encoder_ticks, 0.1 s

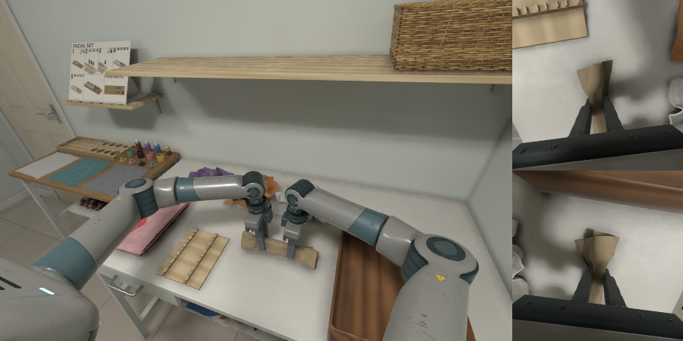R joints 83 24 -89 90 86 -83 -23, 642 -65 833, 0 9 -100, -100 1 0, 24. L joints 82 20 -87 88 84 -85 -23, 644 38 833, 0 -8 -100, 100 -1 0, 24. Torso joints 642. Base. Camera 101 -190 1533, 77 33 -54, 36 -93 -7
2995,2319,1032,3073,3022,1102,1783,24,2980,2279,1056,3047,3004,1079,1783,24,642,0,0,2048

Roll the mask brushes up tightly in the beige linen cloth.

2995,2320,1033,3073,3023,1102,1782,18,2980,2280,1057,3048,3005,1080,1782,19,642,0,0,2048
